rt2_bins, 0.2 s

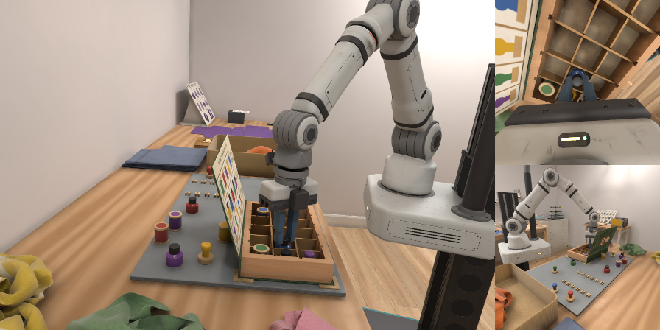R 363 457 61, 0 -1 -100, -72 -69 1, 19. Camera 286 1101 402, 24 -93 -29, -96 -27 7

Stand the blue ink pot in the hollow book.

0 128 128 125 128 128 128 255
